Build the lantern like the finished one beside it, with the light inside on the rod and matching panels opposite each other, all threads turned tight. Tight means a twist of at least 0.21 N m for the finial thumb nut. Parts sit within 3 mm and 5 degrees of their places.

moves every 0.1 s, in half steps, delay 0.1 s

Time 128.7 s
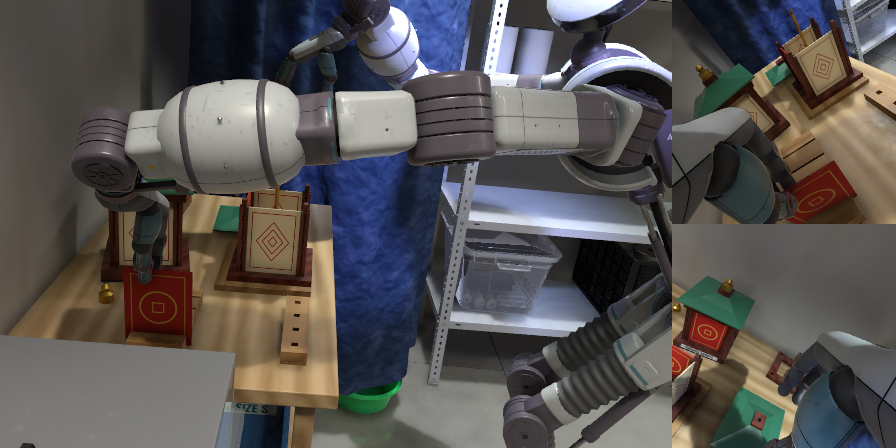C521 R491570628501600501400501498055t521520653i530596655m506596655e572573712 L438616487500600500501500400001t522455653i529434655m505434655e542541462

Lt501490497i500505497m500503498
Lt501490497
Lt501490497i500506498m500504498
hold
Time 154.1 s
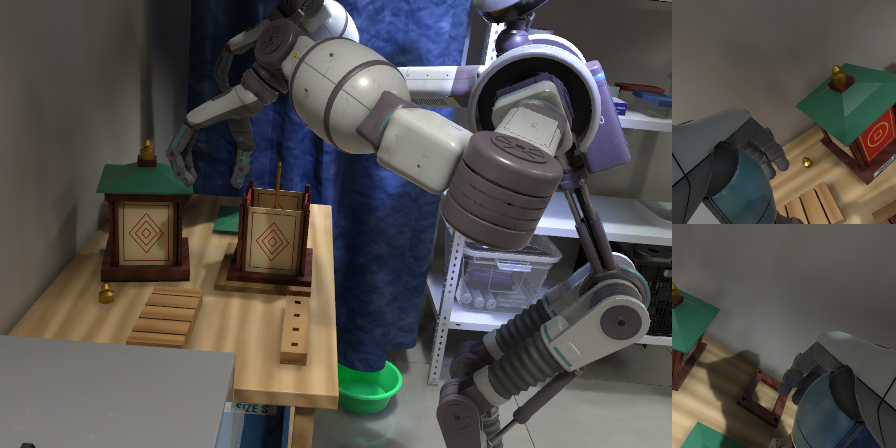C521 R454570639501600501400501498055t521520653i530596655m506596655e535573723 L457587525500600499600500501059t521482653i530402654m506402654e556556438

hold
hold
hold
hold
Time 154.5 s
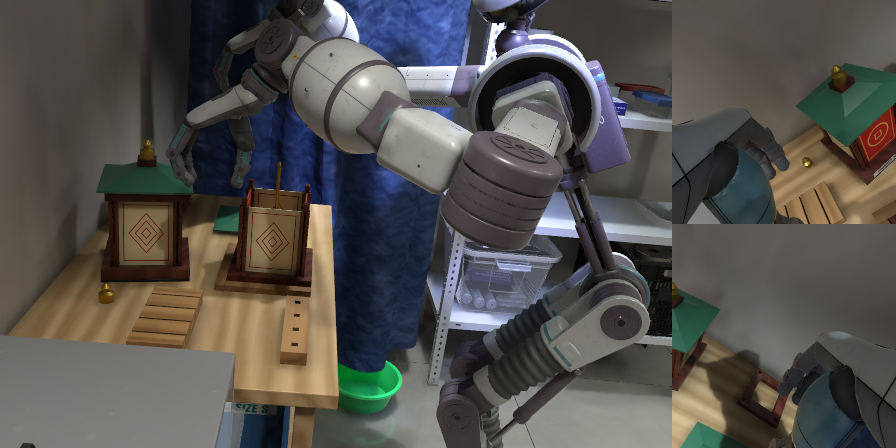C521 R454570639501600501400501498055t521520653i530596655m506596655e535573723 L457587525500600499600500501059t521482653i530402654m506402654e556556438

hold
hold
hold
hold
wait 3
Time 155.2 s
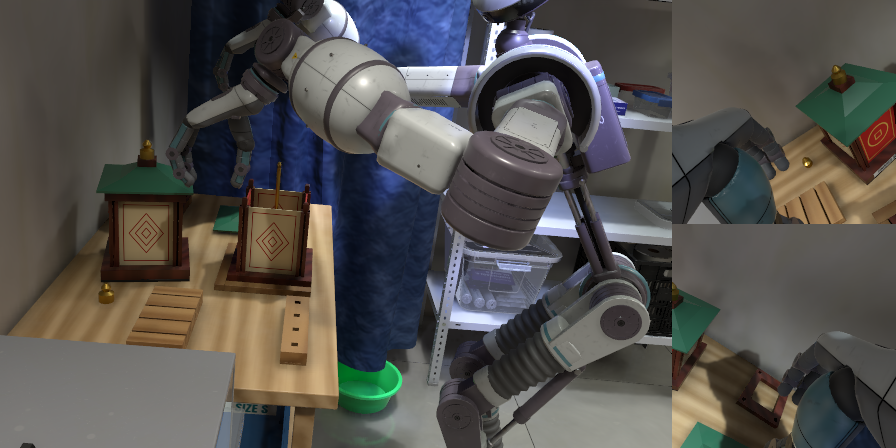C521 R454570639501600501400501498055t521520653i530596655m506596655e535573723 L457587525500600499600500501059t521482653i530402654m506402654e556556438

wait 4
Ri500501500
Rt500489501i500514498m500507500
Rt497468498i499532493m500527496
Rt498450488i500551483m500547488
Rt500452480i500545480m500551480
Rt500468481i500527485
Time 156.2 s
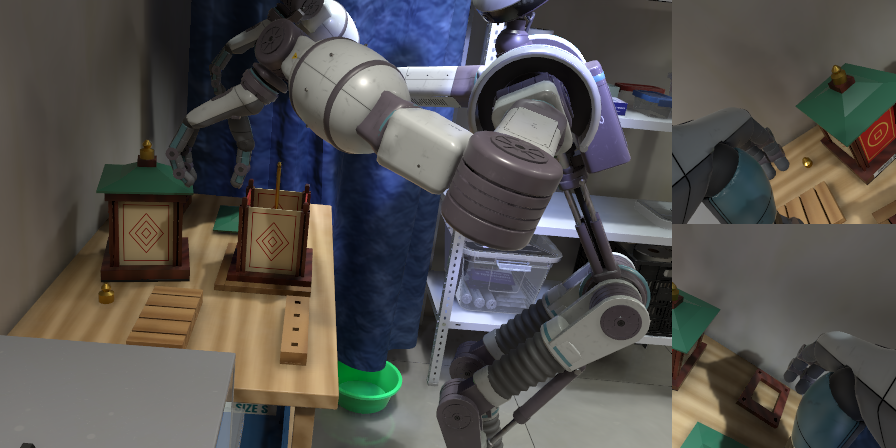C521 R454570639501600501400501498119t520472644i530646640m506641644e535573723 L457587525500600499600500501059t521482653i530402654m506402654e556556438

Rt501483486i500514490
Rt502492492m500508494
hold
hold
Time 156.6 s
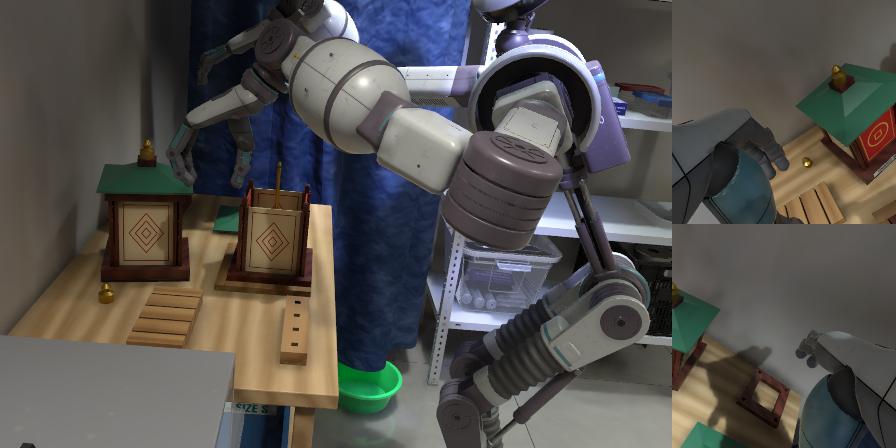C521 R454570639501600501400501498119t521456631i530659631m505659633e535573723 L457587525500600499600500501059t521482653i530402654m506402654e556556438

hold
hold
hold
hold
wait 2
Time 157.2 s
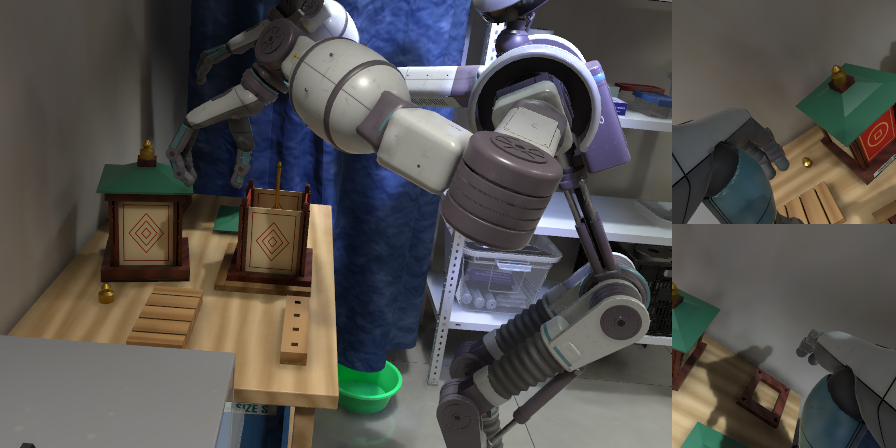C521 R454570639501600501400501498119t521455630i530660630m505661631e535573723 L457587525500600499600500501059t521482653i530402654m506402654e556556438

hold
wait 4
Lt500501501i500498501
Lt500508502i498490502m500511496
Lt500519501i495480501m501531477
